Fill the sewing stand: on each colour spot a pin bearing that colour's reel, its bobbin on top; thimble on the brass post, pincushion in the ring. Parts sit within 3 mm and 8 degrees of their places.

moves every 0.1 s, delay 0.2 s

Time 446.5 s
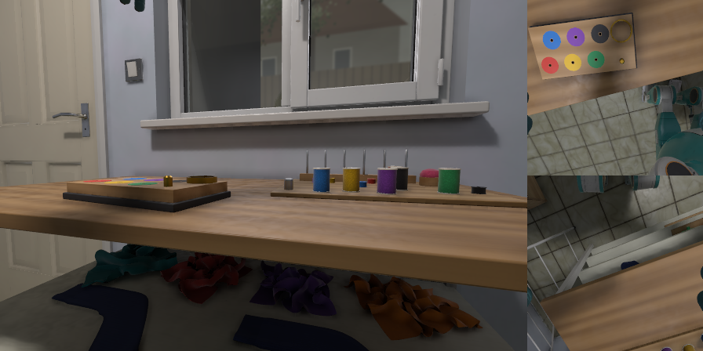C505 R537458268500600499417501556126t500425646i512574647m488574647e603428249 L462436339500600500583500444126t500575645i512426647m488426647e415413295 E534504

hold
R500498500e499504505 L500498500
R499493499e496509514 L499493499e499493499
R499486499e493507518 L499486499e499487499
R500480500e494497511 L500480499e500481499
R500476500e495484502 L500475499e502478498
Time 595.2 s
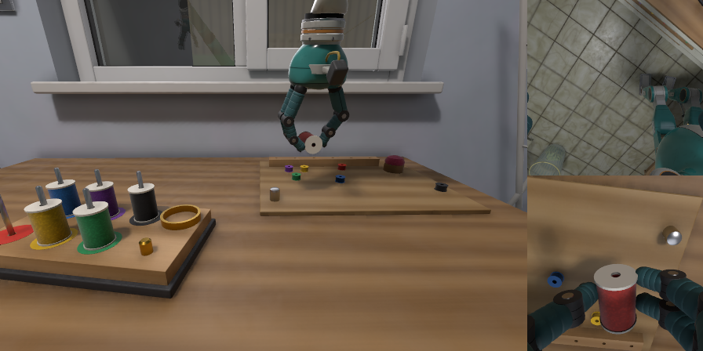C520 R525518350501598520403506478027t500479645i512523646m488523646e597450324 L389429226500600499582500557126t500575645i512426647m488426647e414405166 E466520

R498504509509485493500
R498504508508485492500
R498503508508485492500
R498501508507485493500
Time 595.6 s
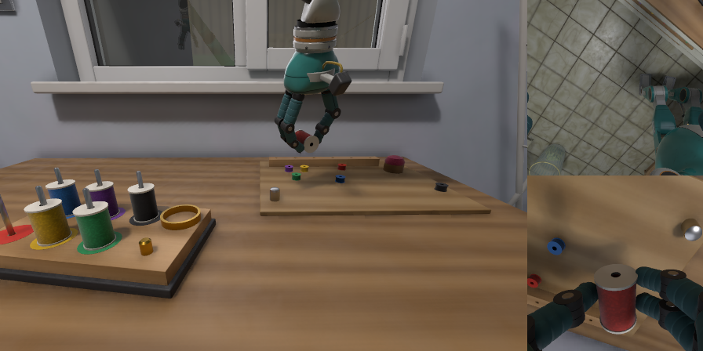C520 R524519354506594533412520458027t500479645i512523646m488523646e594452326 L389429226500600499582500557126t500575645i512426647m488426647e414405166 E466520

R498501507507484493500
R498501507507484493500
R498501506507484493500
R499501506507484493500e500498499
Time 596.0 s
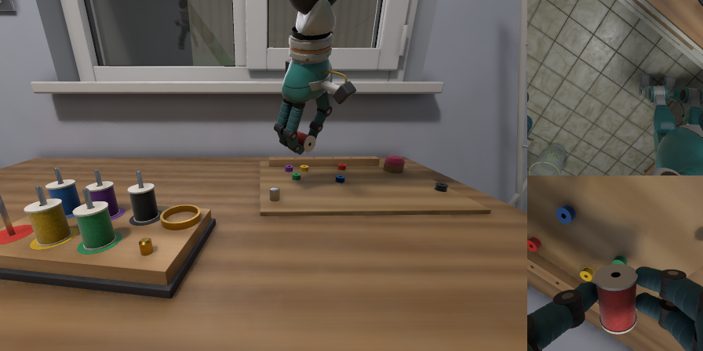C520 R523520358506589545426534442027t500479645i512523646m488523646e593453326 L389429226500600499582500557126t500575645i512426647m488426647e414405166 E466520

R499501506507485493500
R498500505508485493500
R499500505508484493500
R500501505507484493500
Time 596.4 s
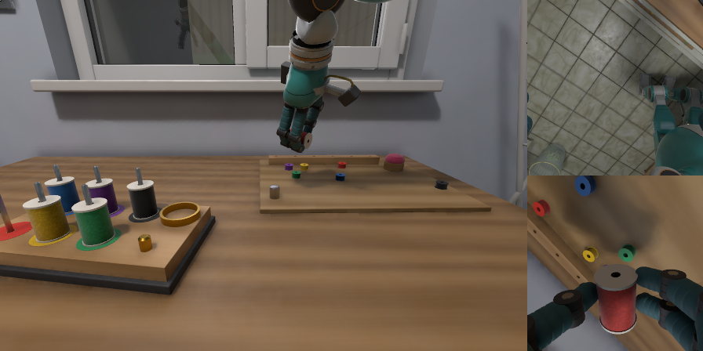C520 R514520361505583556445549432027t500479645i512523646m488523646e584453325 L378428229500600500583500555126t500575645i512426647m488426647e402406169 E466520

R500500505507484493500
R499500505507484493500
R499501504507485493500
R499501503507485493500
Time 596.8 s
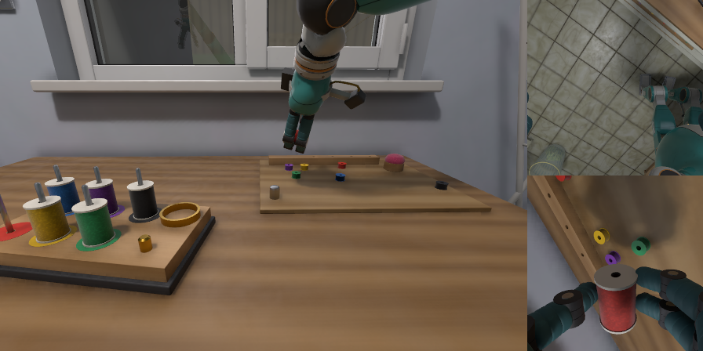C520 R514520363498576565468561427027t500479645i512523646m488523646e586454324 L378429229500600499583500555126t500575645i512426647m488426647e402406169 E466520

R500500503507484493500
R500500504508484493500
R500501503508485493500
R500501502508485493500
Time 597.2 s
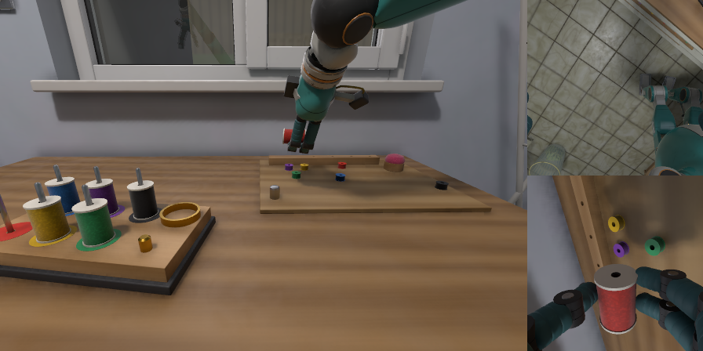C520 R513520365490569571492571430027t500479645i512523646m488523646e589454322 L378429229500600499583500555126t500575645i512426647m488426647e402406169 E466520

R500500502508485494500
R500500502509485494500
R501501502509485493500
R501501501509485492500
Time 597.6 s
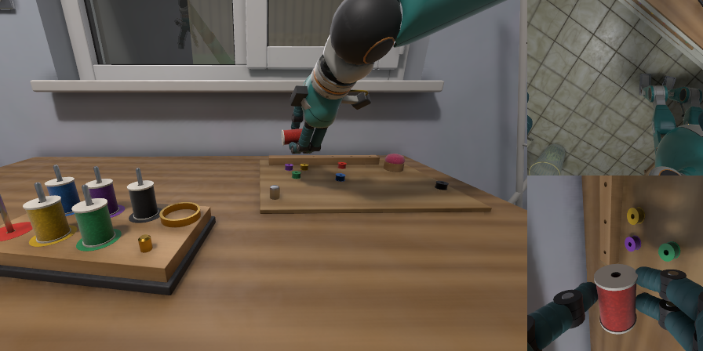C520 R513520366480561576514579440027t500479645i512523646m488523646e593454319 L378429229500600499583500555126t500575645i512426647m488426647e402406169 E466520

R500501500509485493500
R500501500509486493500
R501501500510486493500
R501500499510486493500
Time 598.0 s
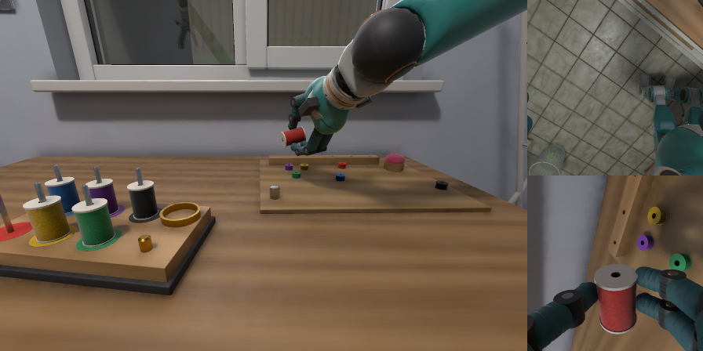C520 R513521367469554578535583457027t500479645i512523646m488523646e596453317 L378429229500600499583500555126t500575645i512426647m488426647e402406169 E466520

R501501498510486493500
R500501498511487492500
R501501498511487492500
R501500497511487492500
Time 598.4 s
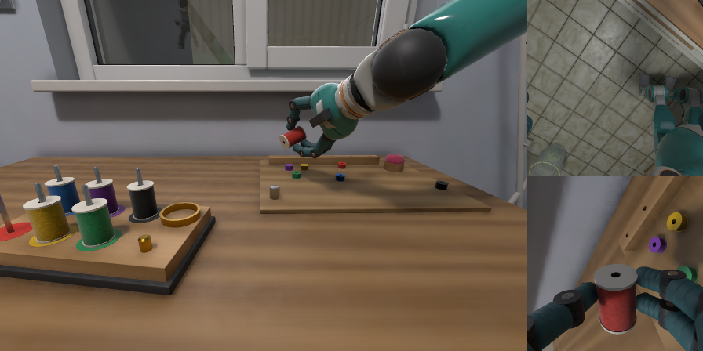C520 R513521366459545579551583479027t500479645i512523646m488523646e599453314 L378429229500600499583500555126t500575645i512426647m488426647e402406169 E466520

R501500497511488492500
R501501496512488492500
R501501495512488492500
R501501495512489491500
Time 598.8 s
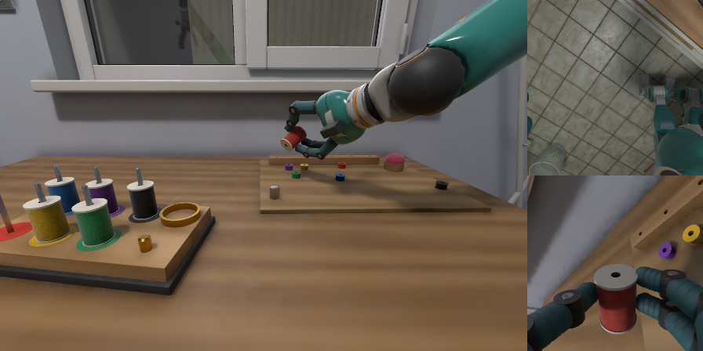C520 R513521365449537577563578504027t500479645i512523646m488523646e601452312 L378429229500600499583500555126t500575645i512426647m488426647e402406169 E466520

R501500494512489491500
R502500493512490491500t500512496m500489497
R502500493512490491500
R502500492512490491500
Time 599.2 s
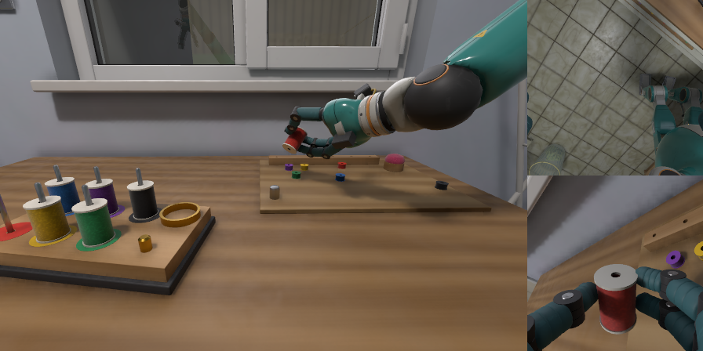C520 R513521362441531575570565528027t500479645i512523646m488523646e603452311 L378429229500600499583500555126t500575645i512426647m488426647e402406169 E466520

R502499492512490491500
R502500491513490490500
R502500490513490490500
R502500490512491490500
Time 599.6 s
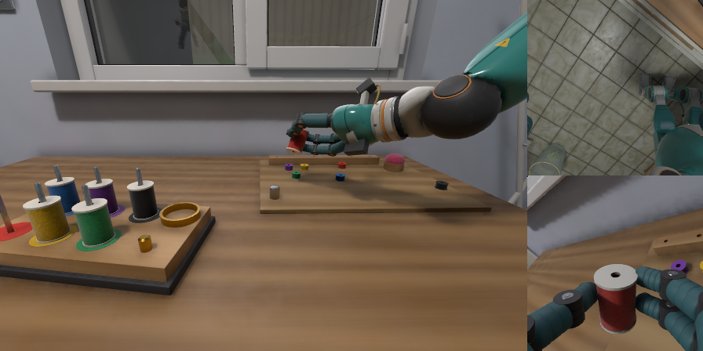C520 R514521359434527571573547550027t500479645i512523646m488523646e604451309 L378429229500600499583500555126t500575645i512426647m488426647e402406169 E466520

R502499490512491490500
R503499489513491490500
R504500488513491490500
R503500488512491490500
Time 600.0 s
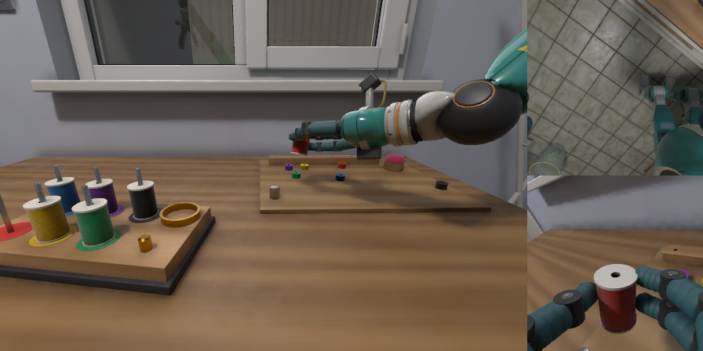C520 R515520354429524566570525566027t500479645i512523646m488523646e605450307 L378429229500600499583500555126t500575645i512426647m488426647e402406169 E466520

R503502489511492490500
R503506491509494492500
R502509494506496495500
R501507497503498498500
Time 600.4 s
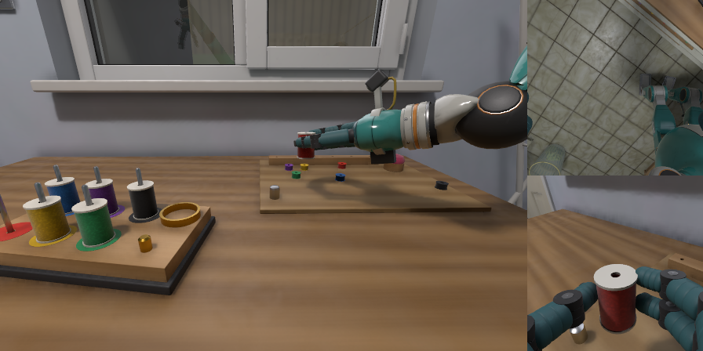C520 R516521349425524562564503577027t500479645i512523646m488523646e606448306 L378429229500600499583500555126t500575645i512426647m488426647e402406169 E466520

hold
hold
hold
R500514500
R500528500
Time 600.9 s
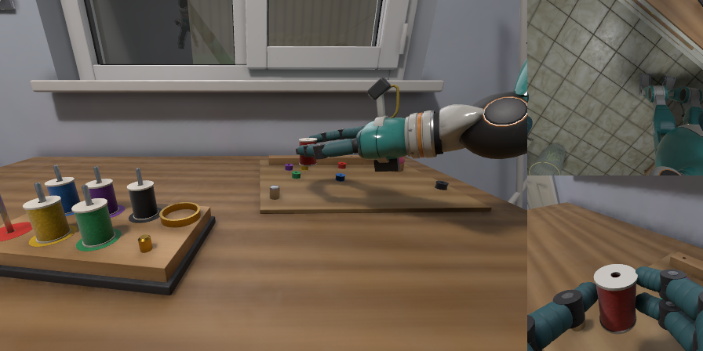C520 R517523348424524561563500578027t500479645i512523646m488523646e606449306 L378429229500600499583500555126t500575645i512426647m488426647e402406169 E466520

R500532500e489522518
R500526500
R499514500
hold
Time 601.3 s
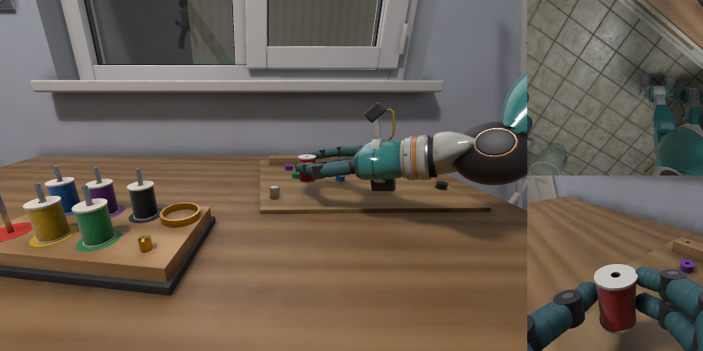C520 R517534349424524561563500578027t500479645i512523646m488523646e602458313 L378428229500600500583500555126t500575645i512426647m488426647e402405168 E466520

hold
R500500500
hold
R500501500
R500502500
R500503500
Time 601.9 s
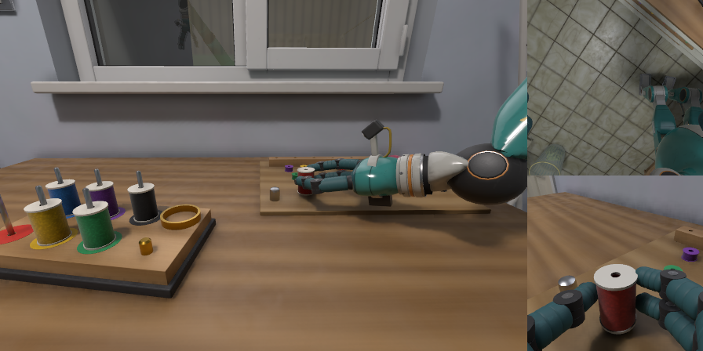C520 R525536349423524560561500579027t500479645i512523646m488523646e611459315 L389428226500600499582500557126t500575645i512426647m488426647e414405166 E466520

R500503500
R500503500
R501503500
R501503500
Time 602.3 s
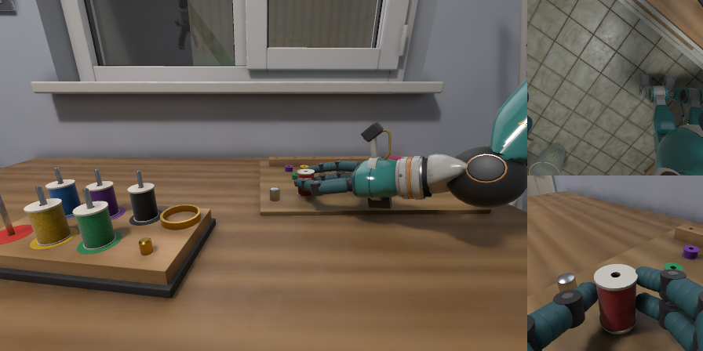C520 R525537349423524560561500579027t500479645i512523646m488523646e611460316 L389428226500600499582500557126t500575645i512426647m488426647e414405166 E466520

R500504500
R500500500
hold
hold
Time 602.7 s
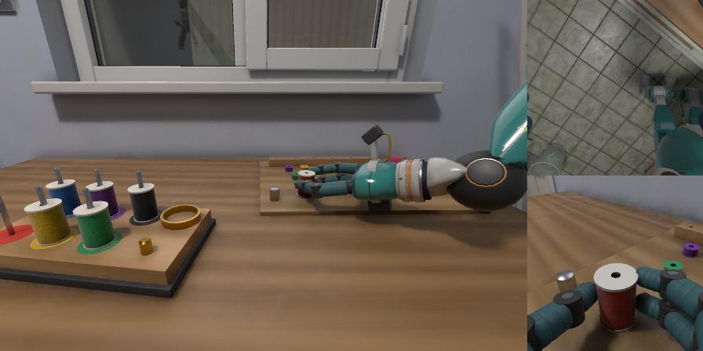C520 R525538349423524560561500579027t500479645i512522646m488523646e610461316 L389428226500600500582500557126t500575645i512426647m488426647e414405166 E466520

hold
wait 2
Rt500507498i500493498m500493498
Rt500502500i500498500m500498500
Rt500499500i500501500m500501500
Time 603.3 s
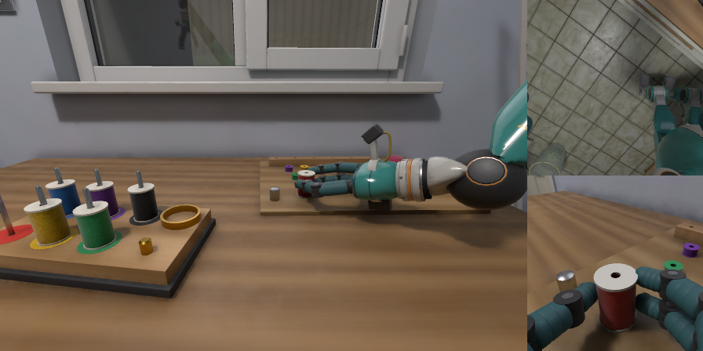C520 R525538349423524560561500579027t500479645i512522646m488523646e611460316 L389428226500600499582500557126t500575645i512426647m488426647e414405166 E466520

Rt500498500i500503500m500503500
Rt500497500i500504500m500504500
Rt500494500i500506500m500505500
Rt500493500
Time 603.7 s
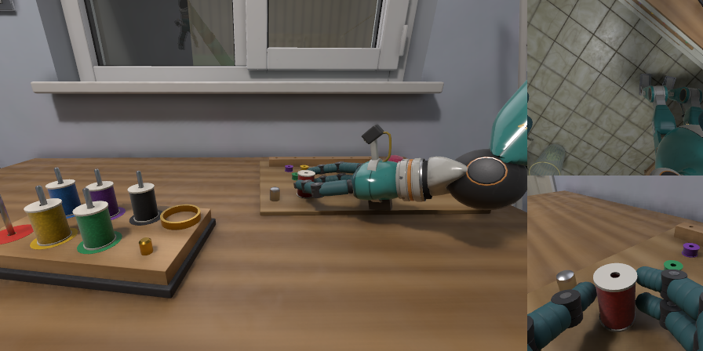C520 R525538349423524559561500579031t500476646i512524646m488525647e611460316 L389428226500600499582500557126t500575645i512426647m488426647e414405166 E466520

Ri500503500
hold
hold
hold
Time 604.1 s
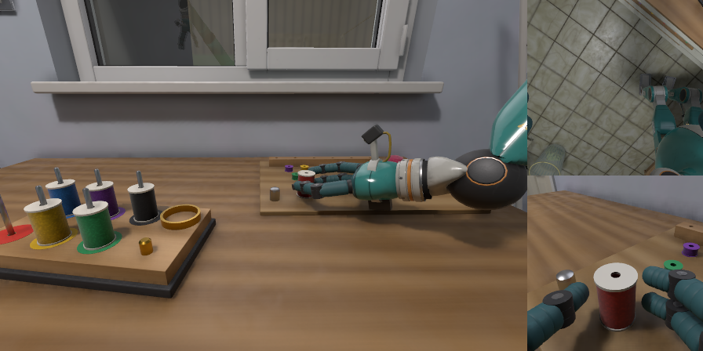C520 R525538349423524560561500579043t500469646i512529646m488529647e611460316 L389428226500600499582500557126t500575645i512426647m488426647e414405166 E466520

hold
R507488494
R515477489t500501500m500499500
R517474494498502502500t500505499i500497500m500497500
R514478505496504505500t500502500i500498500m500498500
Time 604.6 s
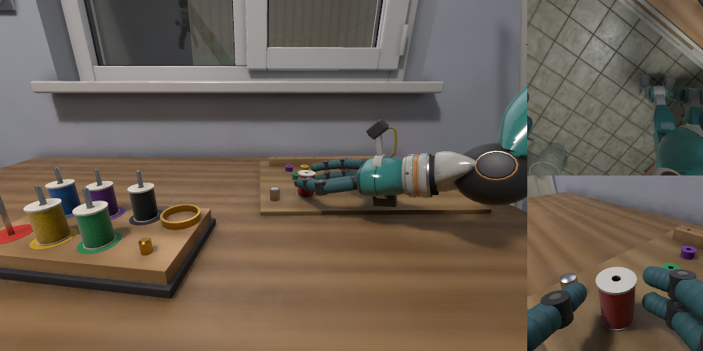C520 R529533346424524560561500579043t500469646i512529646m488529647e614455312 L389428226500600499582500557126t500575645i512426647m488426647e414405166 E466520

R510483522494506508500t500504499i500497500m500497499
R507488535492508510500t500499500i500499500m500501500
R505490538490509511500m500501500
R505491536490510511500t500499500i500501500
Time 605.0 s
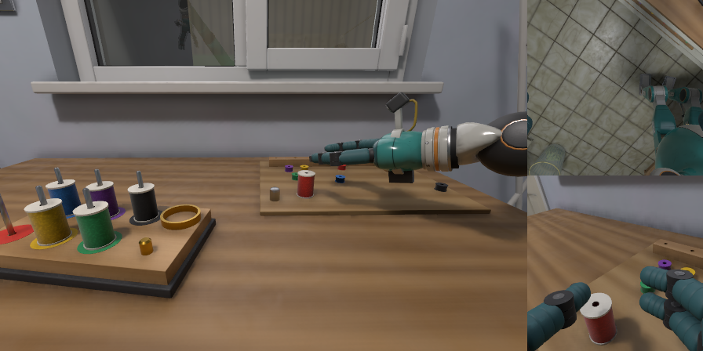C520 R533525355426522564567514573037t500473645i512527646m488526646e616449308 L389428226500600499582500557126t500575645i512426647m488426647e414405166 E466520

R505492531490511511500
R505492527489511510500
R504493523489511509500
R503493520489512509500
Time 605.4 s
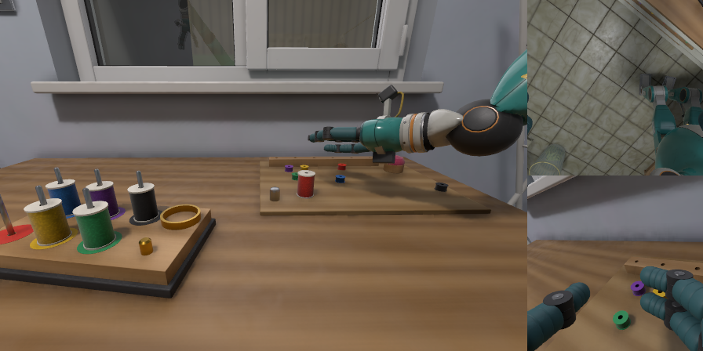C520 R536521368433521571573536558039t500472645i512528646m488527647e615449308 L389428226500600499582500557126t500575645i512426647m488426647e414405166 E466520

R502495516489512509500
R502495513489512508500
R501496510489512507500
R500495508489513507500
